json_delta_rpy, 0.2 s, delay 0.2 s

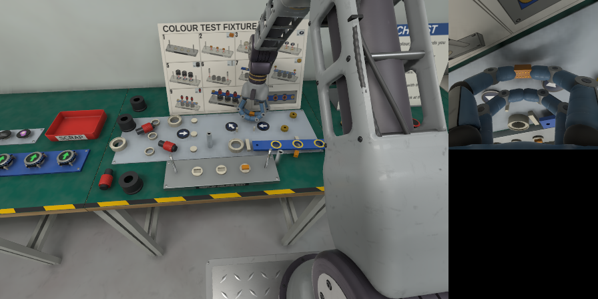R 879 43 16, -14 6 -99, -38 -92 0, 16, tips 18 -16 131, 18 16 130, -18 6 131, -18 -6 131. Base. Head -4 51. Camera 298 185 546, 63 -4 -78, -7 -100 0

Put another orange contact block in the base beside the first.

{"arm": {"position": {"x": -39.2, "y": 19.8, "z": 8.1}, "rotation": {"roll": 0.1, "pitch": 0.4, "yaw": 3.8}, "grip": 0.01}}
